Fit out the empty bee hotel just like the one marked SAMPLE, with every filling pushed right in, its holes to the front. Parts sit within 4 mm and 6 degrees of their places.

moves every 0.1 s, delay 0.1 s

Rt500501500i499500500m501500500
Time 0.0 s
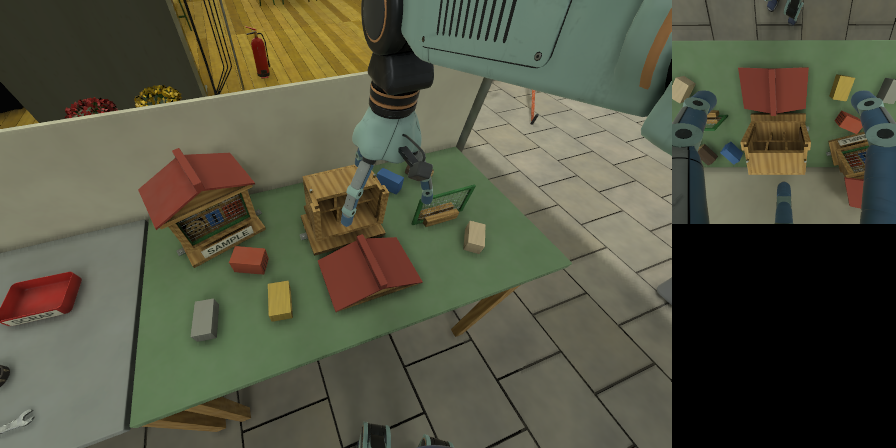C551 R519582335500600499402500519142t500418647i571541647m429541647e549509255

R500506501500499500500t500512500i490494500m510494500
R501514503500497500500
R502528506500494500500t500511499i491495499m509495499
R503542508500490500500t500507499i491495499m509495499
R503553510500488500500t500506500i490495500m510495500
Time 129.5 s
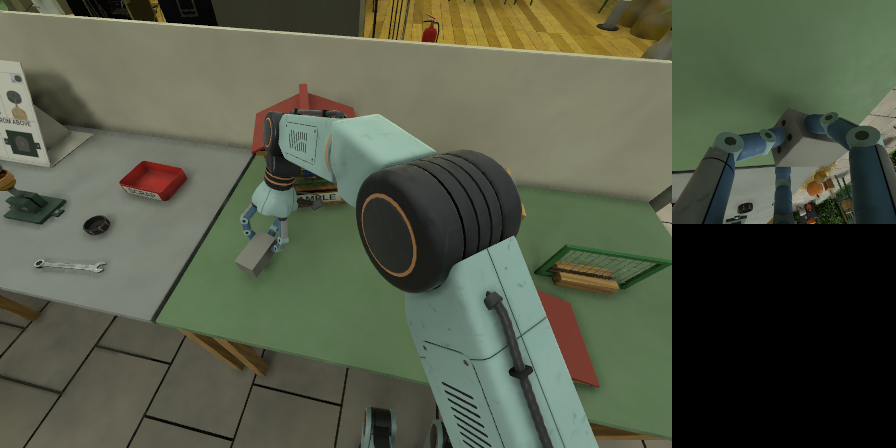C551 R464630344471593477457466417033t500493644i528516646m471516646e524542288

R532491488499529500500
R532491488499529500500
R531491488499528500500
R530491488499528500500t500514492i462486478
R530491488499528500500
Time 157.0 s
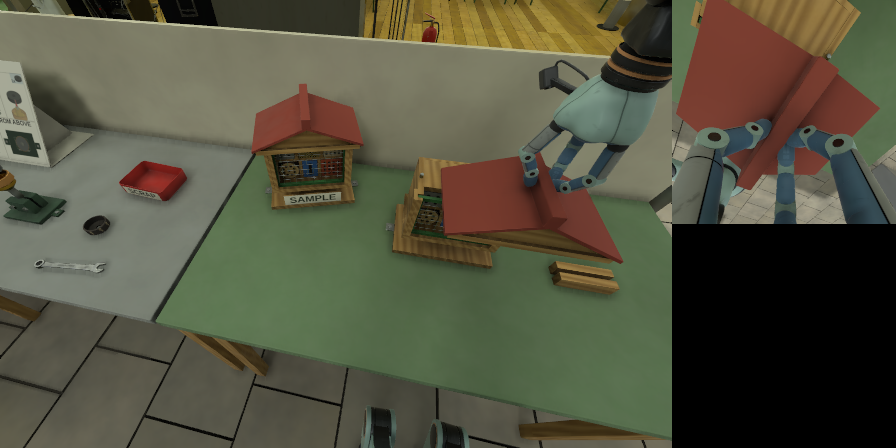C551 R582572334501600499598499481012t500478646i505507643m493507643e559509247

R482502546t500536476
R484504541
R486505536
R490504526
R494503516
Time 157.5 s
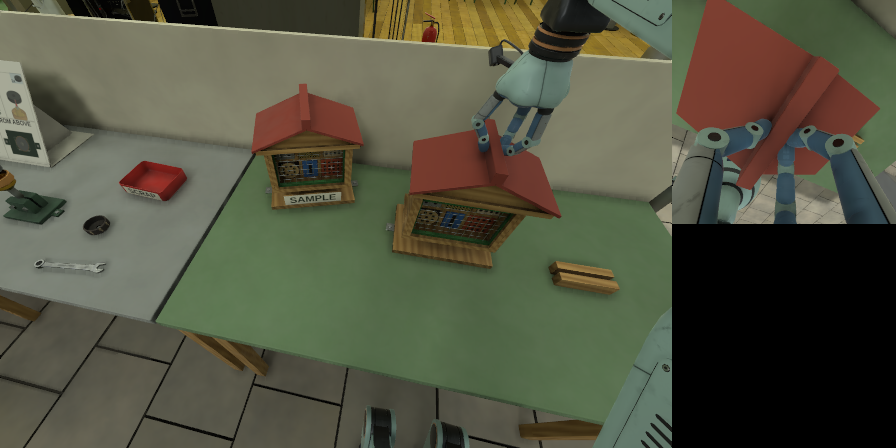C551 R573574356500600499598500481012t500478646i505507643m493507643e561519269

R498501507i496476489m505477489
hold
hold
hold
R500502500
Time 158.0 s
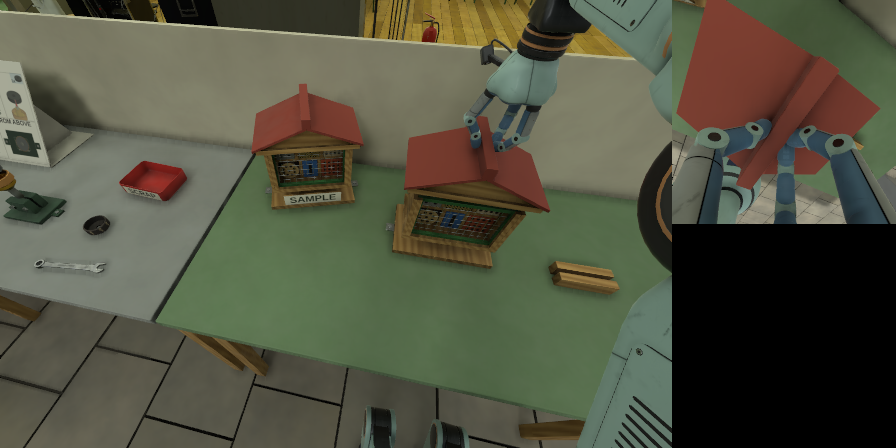C551 R572575359500600500598500481012t500478646i505507643m493507643e561522274

R501506500500500499500
R501506500
R500502500
R499501500
R500502500
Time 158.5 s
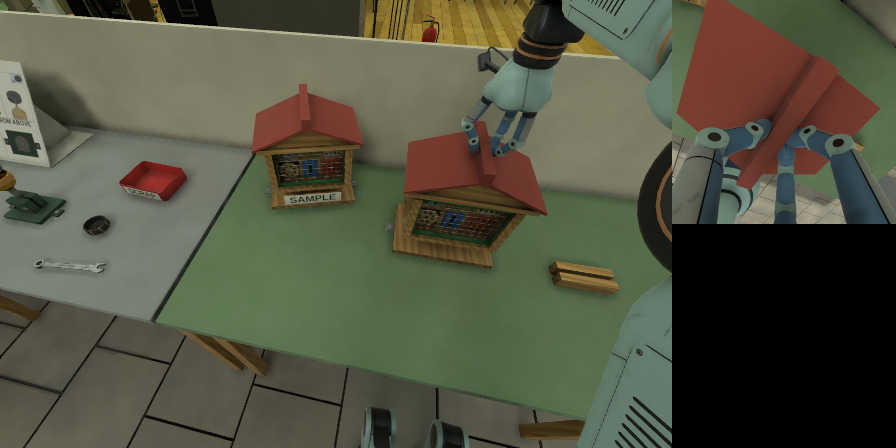C551 R572578359501600500598499481012t500478646i505507643m493507643e561522273

R500503499
R500503499
R500502500
R500501500
hold
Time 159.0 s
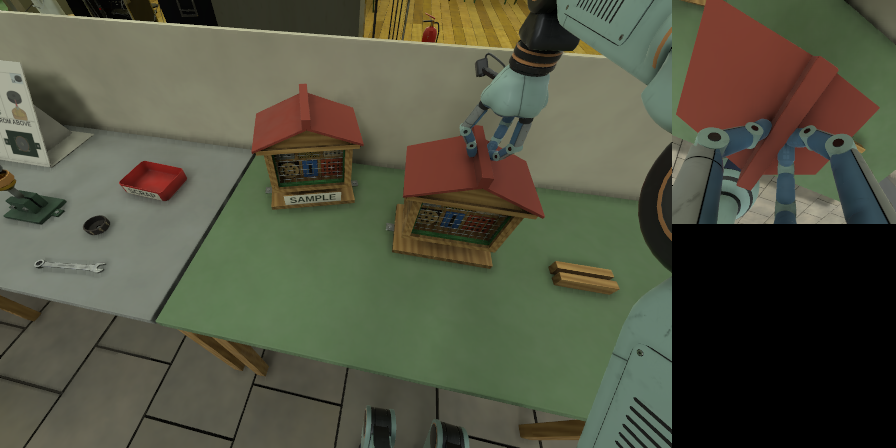C551 R572581359501600500598499481012t500478646i506507643m493507643e561522273

hold
R500501500t500520490i495491495m503488495
Rt500499500i499500500m501500500
Rt500498500i502501500m498501500
Rt500496500i504502500m496502500
Rt500491499i516507501m486506501
Rt500482499i527512502m475511502
Rt500488500i523510503m478510503
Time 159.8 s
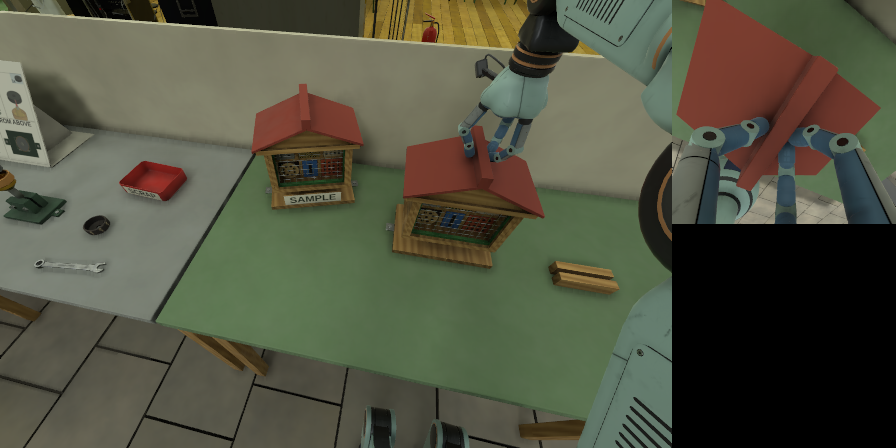C551 R572581360501600500598499481022t500472647i510510643m488510643e561522273

Rt500496500i514505502m487506502
hold
Rm499500501
hold
hold
R500495499
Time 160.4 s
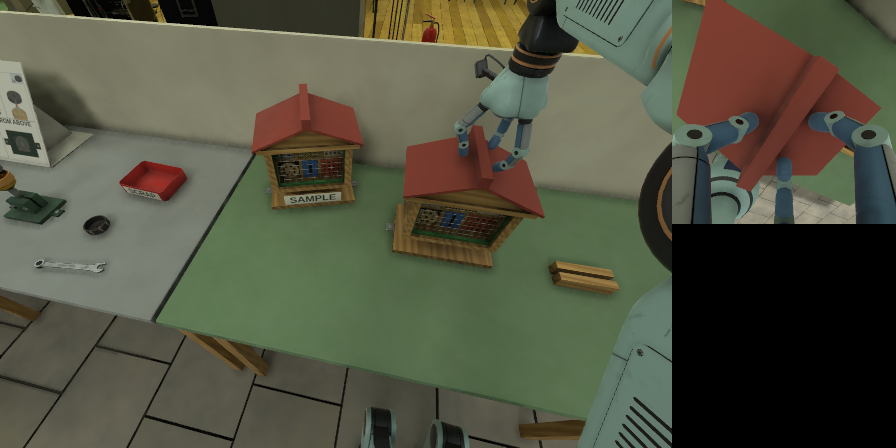C551 R572581360501600500598499481059t500462646i532519646m468519646e561522273

R500486499
R499480496
R498480489
R495483476
R492488460
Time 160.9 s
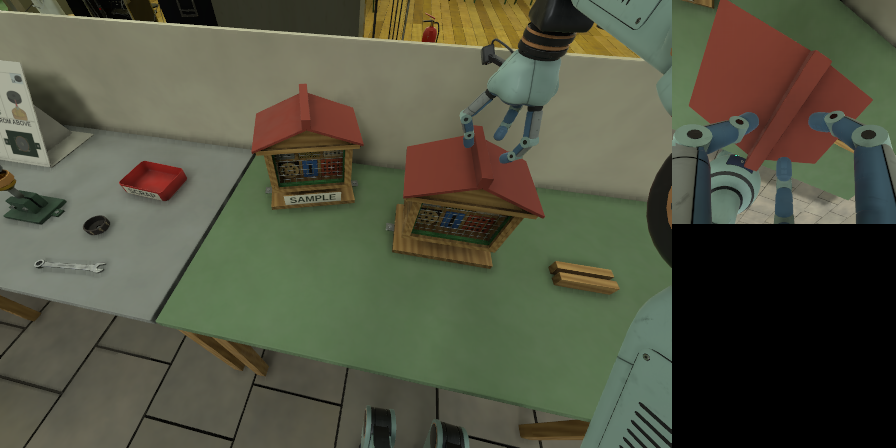C551 R572574357501600500598499481059t500462646i532519646m468519646e560521271

R489493448
R488494443
R489495448
R491496456
R494496467
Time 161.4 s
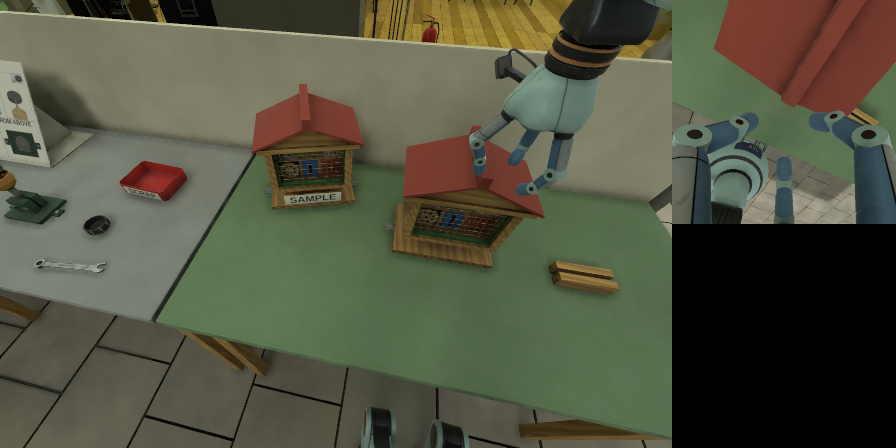C551 R567570331501600501598499481059t500462646i532519646m468519646e557508244

R496497478
R497499488
hold
hold
hold
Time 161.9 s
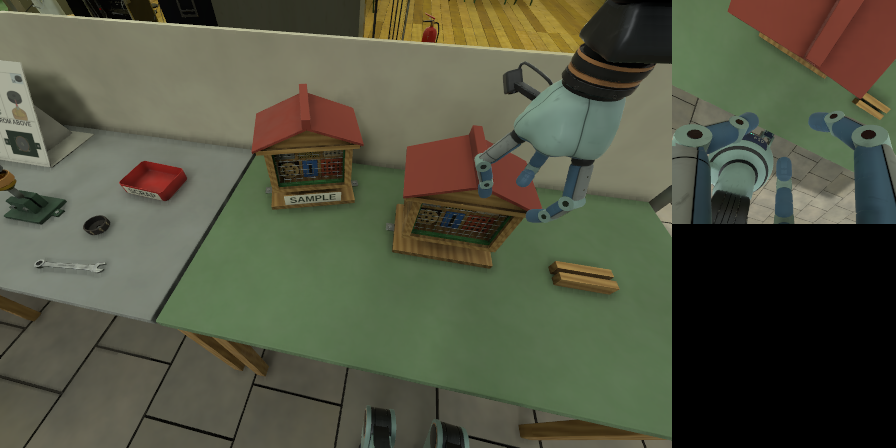C551 R564568320501600500598499481059t500462646i532519646m468519646e556505233

hold
hold
hold
hold
hold
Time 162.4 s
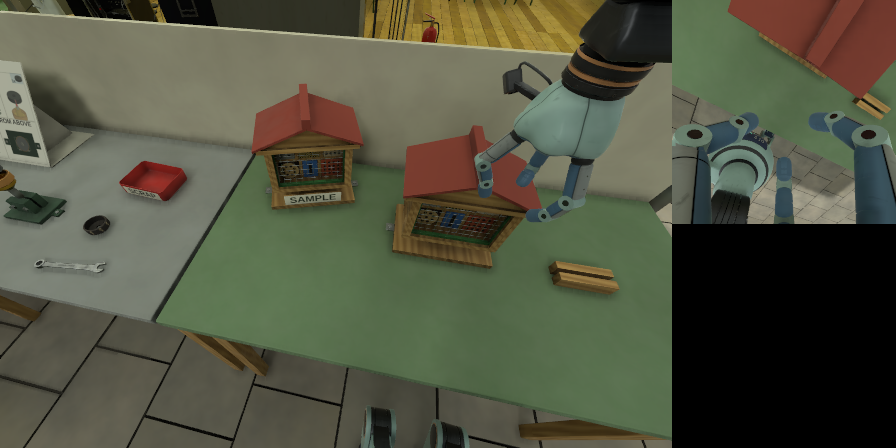C551 R564568320501600500598499481059t500462646i532519646m468519646e556505234

hold
hold
hold
hold
hold
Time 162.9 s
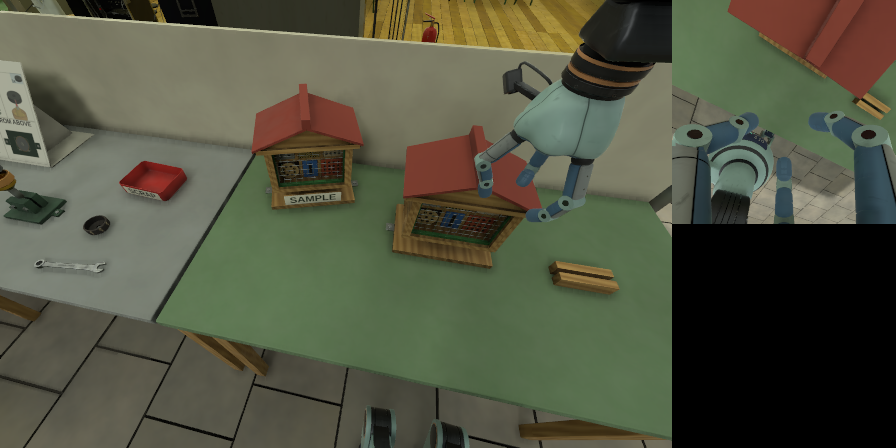C551 R564568320501600500598499481059t500462646i532519646m468519646e556505234

done
